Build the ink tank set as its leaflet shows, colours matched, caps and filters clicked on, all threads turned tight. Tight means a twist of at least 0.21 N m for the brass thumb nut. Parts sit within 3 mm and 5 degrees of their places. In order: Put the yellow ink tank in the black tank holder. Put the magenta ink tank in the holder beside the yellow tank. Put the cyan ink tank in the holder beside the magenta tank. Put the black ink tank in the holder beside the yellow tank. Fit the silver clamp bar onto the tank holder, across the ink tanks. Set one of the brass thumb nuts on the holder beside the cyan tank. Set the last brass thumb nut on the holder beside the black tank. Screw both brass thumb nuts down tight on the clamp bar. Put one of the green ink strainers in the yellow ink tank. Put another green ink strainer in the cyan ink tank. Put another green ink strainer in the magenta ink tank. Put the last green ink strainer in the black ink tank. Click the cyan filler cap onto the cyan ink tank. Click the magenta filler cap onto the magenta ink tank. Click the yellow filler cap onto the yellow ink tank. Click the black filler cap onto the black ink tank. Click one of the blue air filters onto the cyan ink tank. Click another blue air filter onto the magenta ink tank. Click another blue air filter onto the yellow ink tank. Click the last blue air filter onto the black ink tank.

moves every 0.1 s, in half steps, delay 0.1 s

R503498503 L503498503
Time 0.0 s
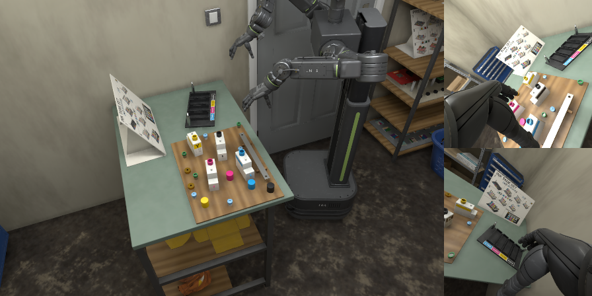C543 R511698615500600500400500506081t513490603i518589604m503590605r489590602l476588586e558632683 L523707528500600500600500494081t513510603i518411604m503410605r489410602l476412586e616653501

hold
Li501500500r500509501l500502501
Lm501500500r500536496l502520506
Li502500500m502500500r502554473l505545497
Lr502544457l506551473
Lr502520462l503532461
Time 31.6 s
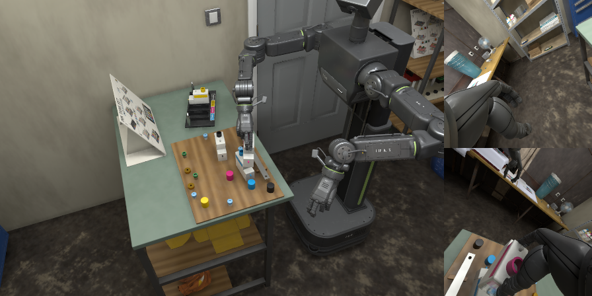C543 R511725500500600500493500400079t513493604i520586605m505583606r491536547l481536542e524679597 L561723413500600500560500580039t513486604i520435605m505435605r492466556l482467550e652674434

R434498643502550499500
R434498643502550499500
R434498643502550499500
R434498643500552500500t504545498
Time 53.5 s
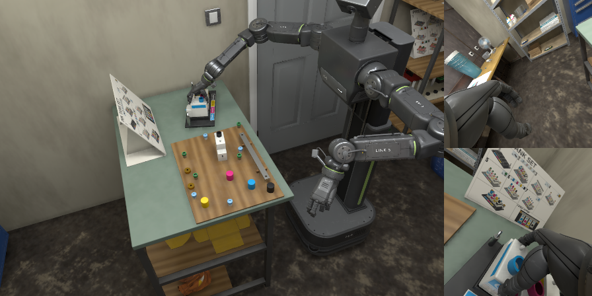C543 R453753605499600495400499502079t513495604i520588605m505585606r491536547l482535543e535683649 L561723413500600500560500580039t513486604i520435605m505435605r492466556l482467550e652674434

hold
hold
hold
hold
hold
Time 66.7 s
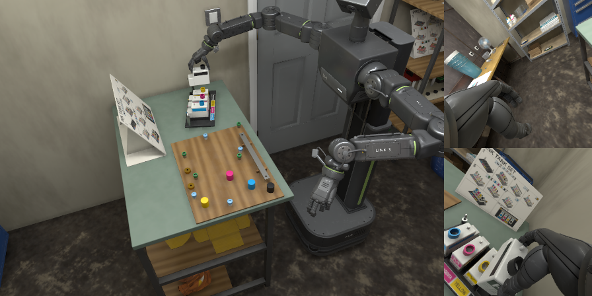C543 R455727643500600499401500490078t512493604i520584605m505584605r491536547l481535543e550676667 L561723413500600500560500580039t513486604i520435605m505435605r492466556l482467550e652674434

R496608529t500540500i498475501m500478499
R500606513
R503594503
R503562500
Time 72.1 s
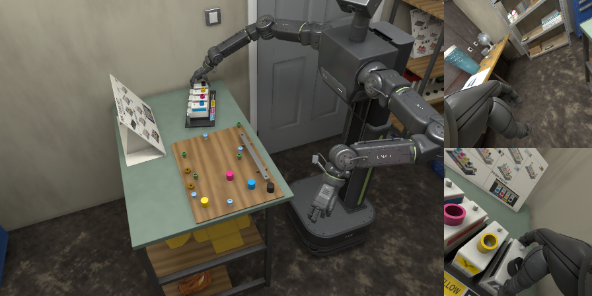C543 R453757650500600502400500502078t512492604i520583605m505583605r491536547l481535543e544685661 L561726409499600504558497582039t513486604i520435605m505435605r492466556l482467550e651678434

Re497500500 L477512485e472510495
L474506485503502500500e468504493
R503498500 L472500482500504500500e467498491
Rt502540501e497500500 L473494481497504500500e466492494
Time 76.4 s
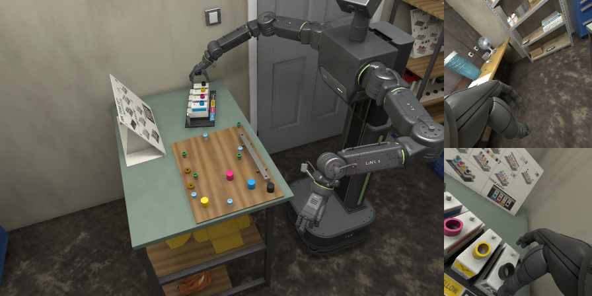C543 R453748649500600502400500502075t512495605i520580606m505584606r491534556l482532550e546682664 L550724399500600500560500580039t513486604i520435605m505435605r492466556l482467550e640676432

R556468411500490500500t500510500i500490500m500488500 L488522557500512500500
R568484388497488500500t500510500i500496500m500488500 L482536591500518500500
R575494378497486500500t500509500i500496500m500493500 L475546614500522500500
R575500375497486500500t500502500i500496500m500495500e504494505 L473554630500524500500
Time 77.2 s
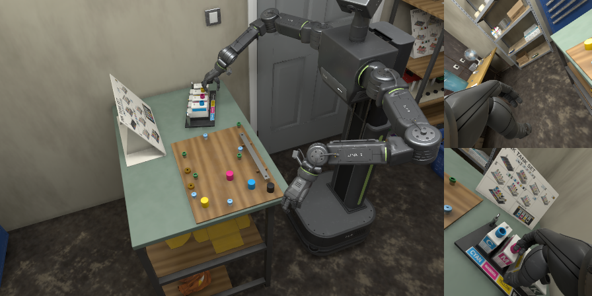C543 R472745617500600501400500490042t512512605i520566606m505565605r491533556l482532550e550679667 L544736427500600500574500567039t513486604i520435605m505435605r492466556l482467550e636678432

R575538378499486498500t500502500i500499500m500499500 L468556636500526500500e433514504
R575540378497486500500t500501500 L462556636500526500500e424516506
R572542377497486500500t500501500i500501500m500501500 L457558632503526500500e409520513
R568540376497484500500 L451556632503526500500
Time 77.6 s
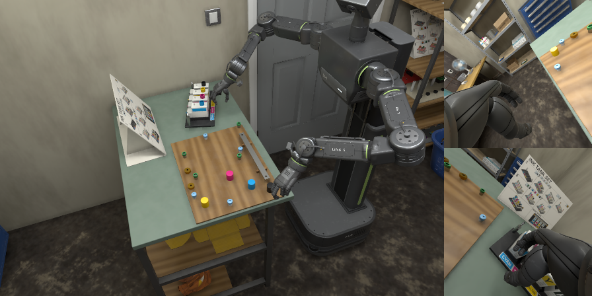C543 R483751598500600501401500483039t512513605i520565606m505565605r491533556l482532550e546682663 L538745448500600499582500557039t513486604i520435605m505435605r492466556l482467550e627680433

R561542374499484498500 L453556631503526500500
R560542372499486498500e444530417 L459556633501526502500
R561540374500486500500e447532414 L472554635501526502500
R570538381498486501500e455532418 L483554636500526500500
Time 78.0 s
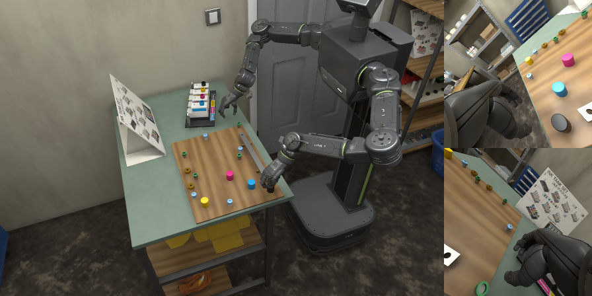C543 R493757578500600501403500476039t512514605i520565605m505565605r491533556l482532550e538686654 L531754468500600500589500545039t513486604i520435605m505435605r492466556l482467550e612684436

R576536395498488501500e464536423 L495552632500524500500
R571538417498490501500 L500554607500518500500
R557538440 L503556576501512502500
R537530464499496498500 L502542543501508502500
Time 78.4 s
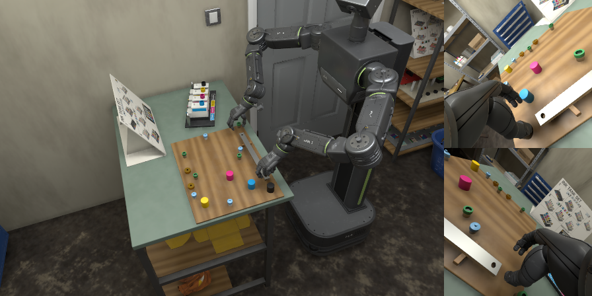C543 R503763563500600500405500470039t512514605i520565605m505565605r491533556l482532550e532691642 L529762487500600499594500534039t513486604i520435605m505435605r492466556l482467550e601691441

L502524522
hold
L503502503
hold
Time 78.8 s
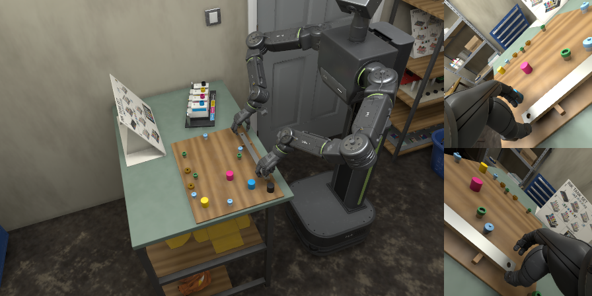C543 R506766559500600500405500469039t512514605i520565605m505565605r491533556l482532550e531694638 L529766491500600500595500531039t513486604i520435605m505435605r492466556l482467550e598694444

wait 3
R503514503t500505500i500495500m500496500 L503514500t500495500i500505500m500505500
R502528506 L503530500
R504538505t500505500i500495500m500496500 L503538500t500495500i500505500m500505500e492516509
R504536505t500505500i500495500m500496500 L503536500t500496500i500505500m500505500
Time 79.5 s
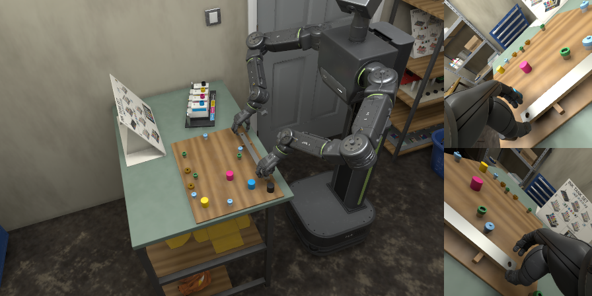C543 R506768559500600500405500469033t513517605i520562605m505562605r491533556l482532550e531695638 L529768491500600500595500532032t513483604i520439605m505438605r492466556l482467550e598695444

R503524503t500504500i500495500m500496500 L503524500t500496500i500505500m500505500
Rt500504500i500495500m500496500 Lt500496500i500505500m500505500
Rt500505500i500495500m500496500 Lt500496500i500505500m500505500
Rt500505500i499500500m500496500 Lt499500500i500501500m500501500
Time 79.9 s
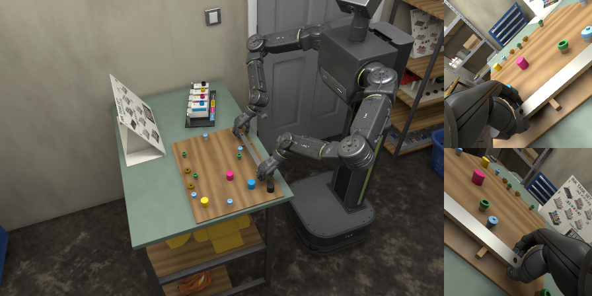C543 R507773560500600500405500469023t513521605i520557605m505558605r491533556l482532550e532698637 L529773490500600500595500531023t513479605i520444606m505444605r492466556l482467550e597697445

Rt500501499i499499499m500501500 Lt500491498i500505498m500504498r500500499l500500499
Rt501509497i499494498m500497498r500500499l500500499 Lt501482494i499509497m500507496r500500497l500500498
Rt502518494i499489497m500492497r500500497l500500498 Lt502476491i498512496m499511495
Rt502524491i499486496m500489496l501500498 Lm499510496l501500498
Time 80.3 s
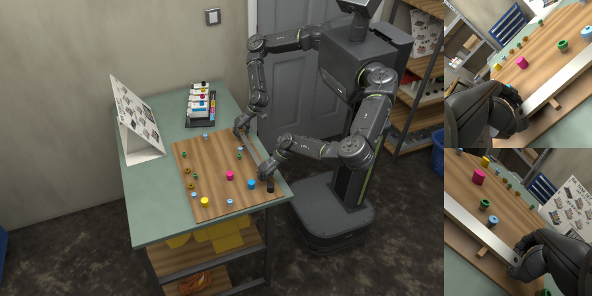C543 R507773560500600500405500469020t513523604i520556605m505556605r491533555l482532550e532698637 L530773490500600500595500531019t513477604i520446605m506445605r492466554l482467549e597697445

Rl501501498 Li498512496m499511496r500500498l501500498
Rr500500498l501501498 Lt503478492r500500498
Rr500500498 L501496502r500500498l500500498
R503486500t502522492r500500498l500500498 L500484500
R503468500 L501468502r500500498l500500498
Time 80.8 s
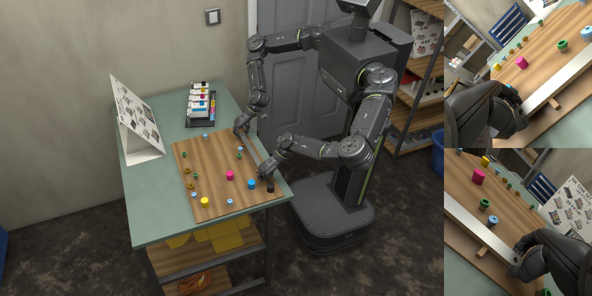C543 R507773560500600500405500469019t513524604i521555605m506555604r491534552l482533546e532698637 L530773491500600500595500531019t512477604i519446605m505446605r492467551l482467546e597697445

R503444500r500500498l500500498e495470507 L501444502
R503424500e493456511 L503424500
R503404500r500501498l500501498 L503404500r500499498l500499499
R503394500 L503394500
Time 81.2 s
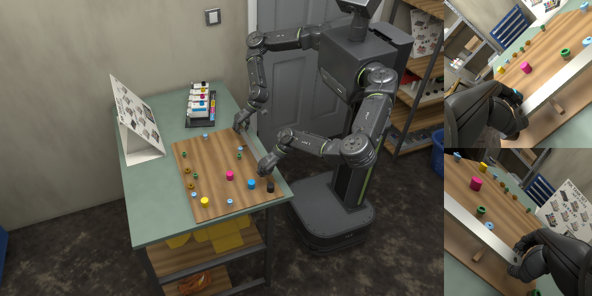C543 R507765560500600500405500469019t513524604i521555605m506555605r492533550l482533544e532694638 L530765490500600500595500531019t512477604i519446605m505446605r492467549l482467545e598694444

R501396502 L501396502e505448488
R503408500r500501499l500501499 L501408502e504454492
R501436502 L501434502e501462494
R503464500 Lr500499499l500499499e499480498
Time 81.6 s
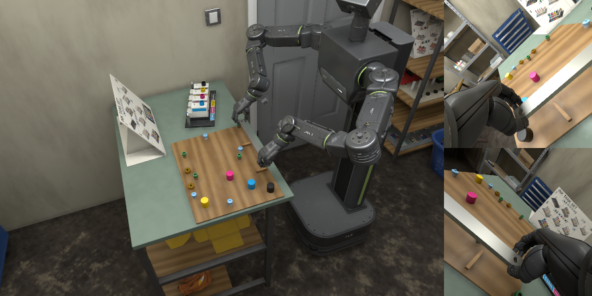C543 R507750560500600500405500469019t513524604i521555605m506555605r492535548l482535543e531687641 L529750490500600500595500531019t512477604i519446605m505446605r492466548l482466544e599687441

hold
Rm499490496r500501499
hold
hold
B503499496
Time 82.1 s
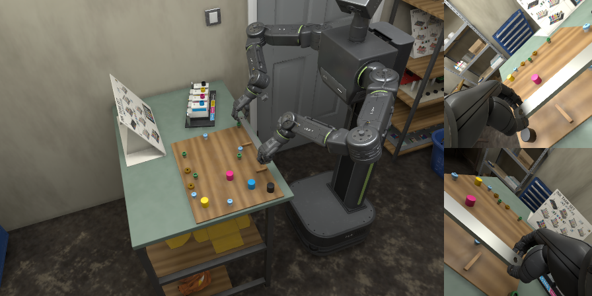C543 R507747560500600500405500469019t513524604i521555605m506555605r492536547l482535543e531685642 L529747490500600500595500531019t512477604i519446605m505446605r492465547l482465543e600684441

B510496484
B521492467
R495502504500500500500 B532488451
B540484439
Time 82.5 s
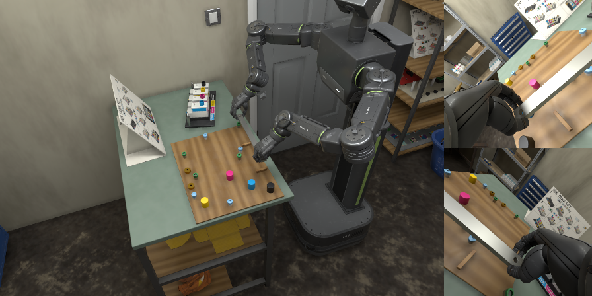C543 R504746565500600500404500473019t513524604i521555605m506555605r492536547l482535543e530685646 L523747495499600500596501527019t512477604i519446605m505446605r492465547l482465543e590684443

B545482431
B546481428
B544481430
B540483437
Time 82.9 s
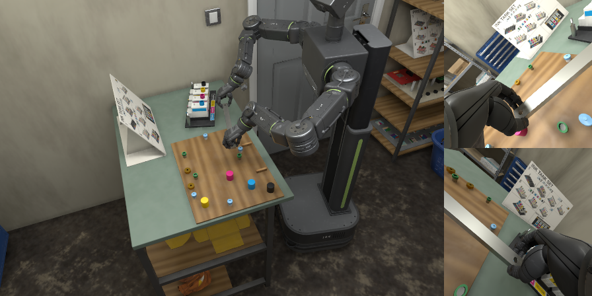C543 R485747592500600500400500492019t513524604i521555605m506555605r492536547l482535543e529685666 L492747519500600500600500509019t512477604i519446605m505446605r492465547l482465543e549684455

B533487449
R504496499 B523491465
B511496483
hold
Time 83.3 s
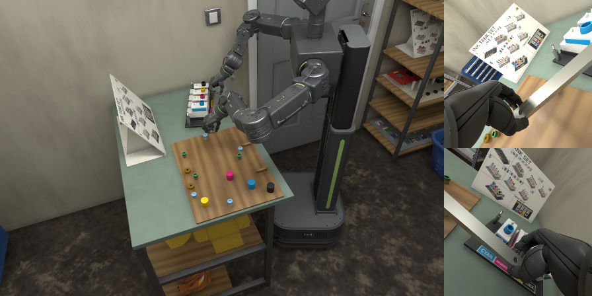C543 R476747616500600500400500507019t513524604i521555605m506555605r492536547l482535543e530685682 L472747543500600500600500494019t512477604i519446605m505446605r492465547l482465543e519684470

hold
hold
hold
hold
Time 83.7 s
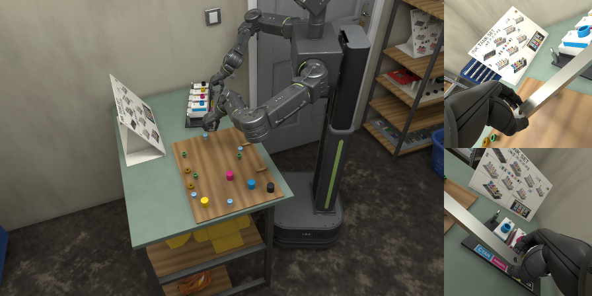C543 R477746616500600500400500507019t513524604i521555605m506555605r492536547l482535543e530685682 L472747543500600500600500493019t512477604i519446605m505446605r492465547l482465543e517684471

hold
hold
hold
R492492515 L493492514
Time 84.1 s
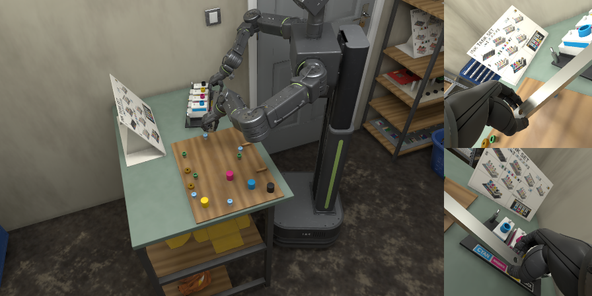C543 R477747616500600500400500507019t513524604i521555605m506555605r492536547l482535543e530685682 L471747543500600500600500493019t512477604i519446605m505446605r492465547l482465543e517684471

R476486533500498500500 L480486532500498500500
R453480560 L461480559
R438478582500496500500 L446476582500496500500
R427482597 L436480598
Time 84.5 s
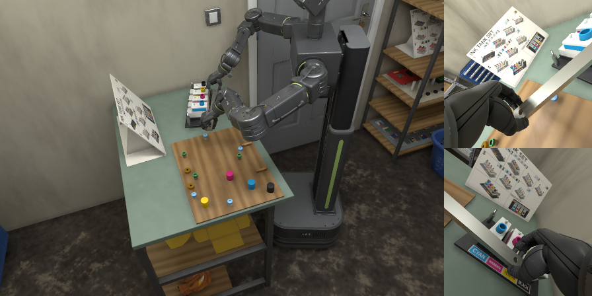C543 R474746620500600500400500507019t513524604i521555605m506555605r492536547l482535543e532684684 L469746547500600500600500494019t513477604i519446605m505446605r492465547l482465543e515684474

R421486608500496500500 L431486607500496500500e439500611
R414490613 L426492611501496502500e444502620
R413492614500496503500 L424494612501496502500e450504627
R413496614500496503500 L423496614501496502500e458506634
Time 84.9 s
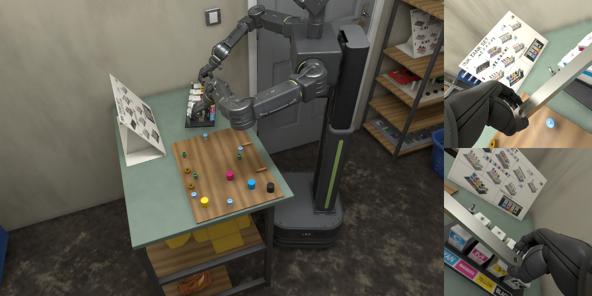C543 R462744635501600500400501505019t513524604i521555605m506555605r492536547l482535543e536681687 L458744562501600500600499495019t512477604i519446605m505446605r492465547l482465543e505684490

R413498614500496503500 L424498612500496503500
R415504610500496503500 L427506610500496503500
R421512602 L434514602500496503500
R440528578 L449528579
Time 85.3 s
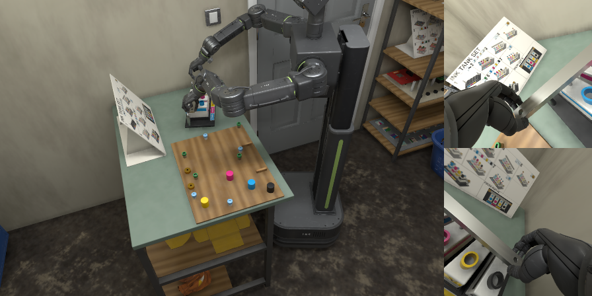C543 R448744653501600499400501502019t513524604i521555605m506555605r492536547l482535543e536681687 L446744580501600499600499498019t513477604i519446605m505446605r492465547l482465543e500685510

R461538550501498502500e472520476 L467538551
R482532525e480512483 L484534524
hold
L500508500
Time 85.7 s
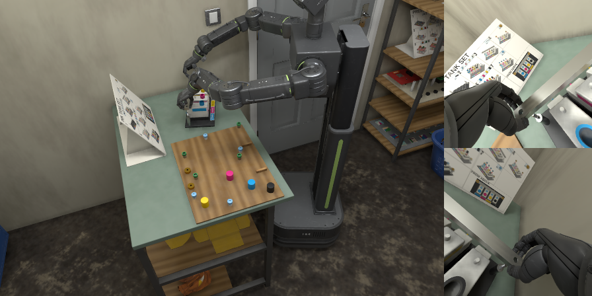C543 R440749663501600499400501501019t513524604i521555605m506555605r492536547l482535543e532683684 L439749590501600499600499499019t513477604i519446605m505446605r492465547l482465543e499689524

R503500497501500502500
hold
hold
hold
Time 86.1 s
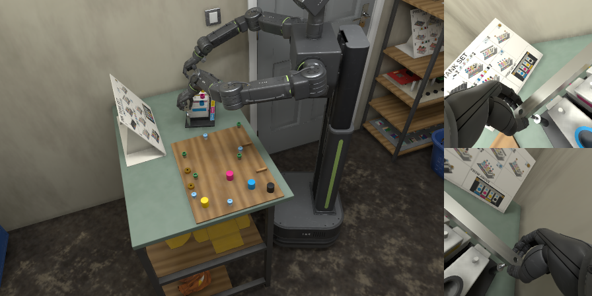C543 R439750664500600500400500501019t513524604i521555605m506555605r492536547l482535543e532683684 L439750591500600500600500499019t513477604i519446605m505446605r492465547l482465543e500690525

hold
hold
R503496495 L503496495
hold
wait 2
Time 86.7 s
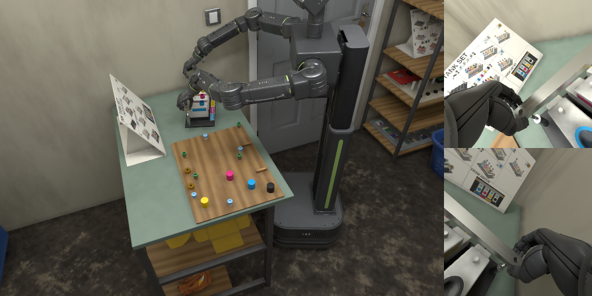C543 R439750663500600500400500501019t513524604i521555605m506555605r492536547l482535543e532683684 L439750590500600500600500499019t513477604i519446605m505446605r492465547l482465543e499690524

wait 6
R500506500 L502508499
R500514503 L501516502500498500500
R500520503 L501524502
R501522502 L501524502t502478492r499499500
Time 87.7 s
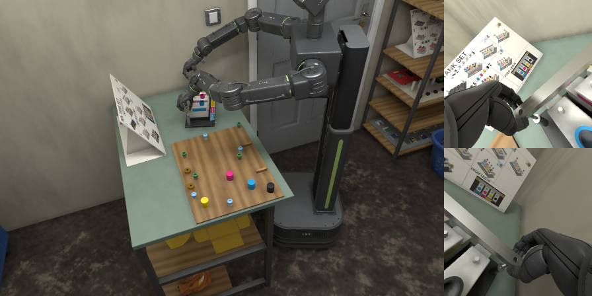C543 R439751664500600500400500501019t513524604i521555605m506555605r492536547l482535543e532684684 L439751590500600500600500499019t513477604i519446605m505446605r492465547l482465543e500691525

R502520499 L502522499
R503518497 L503520497
R503514497 L503516497
R503512497 L503512497e502504509
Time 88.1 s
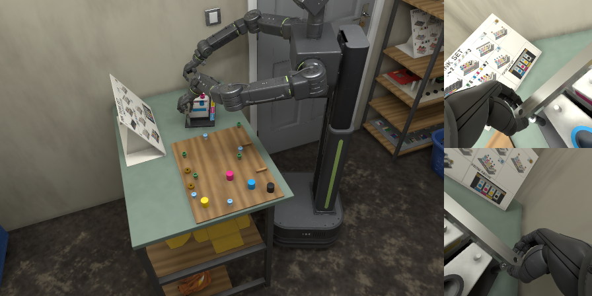C543 R439755664500600500400500501019t513524604i521555605m506555605r492536547l482535543e531686683 L438755591500600499600500499019t512477604i519446605m505446605r491464547l482465543e500693526

L503506497501500502500e499500508
R503502497
hold
hold
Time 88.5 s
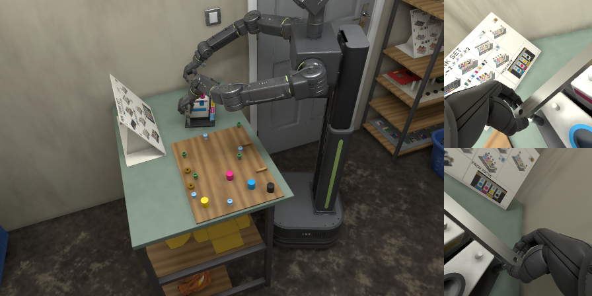C543 R439757664500600500400500501019t513524604i521555605m506555605r492536547l482535543e531686682 L439757591500600500600500499019t512477604i519446605m505446605r491464547l482465543e500693527

hold
R503502497 L500504497
R503508497 L502510499
R503514497 L503514497
R503516497 L503516497
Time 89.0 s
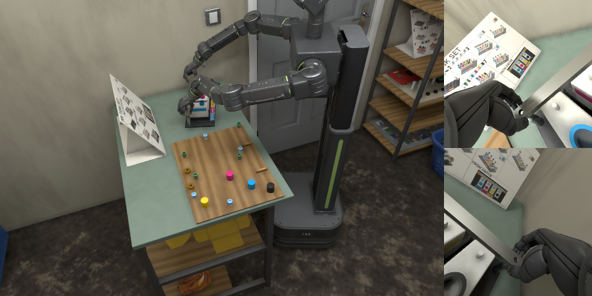C543 R439757664500600500400500501019t513524604i521555605m506555605r492536547l482535543e531687682 L438758591500600500600500499019t512477604i519446605m505446605r491464547l482465543e500694527

R503514497 L503514497
R503510497 L503512497
hold
hold
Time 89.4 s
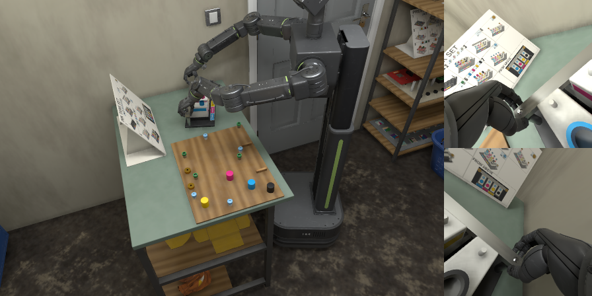C543 R439760664500600500400500501019t513524604i521555605m506555605r492536547l482535543e530688682 L438760591500600500600500499019t512477604i519446605m505446605r491464547l482465543e501695527

hold
hold
R503504497 L503504497
R503508497 L503508497
R503510497 L503510497
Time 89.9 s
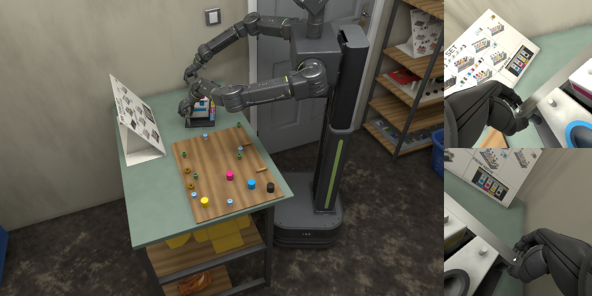C543 R439761664500600500400500501019t513524604i521555605m506555605r492536547l482535543e530688682 L438761591500600500600500499019t512477604i519446605m505446605r491464547l482465543e501695528

R503508497 L503510497
R503506497
L503504497
R503500497
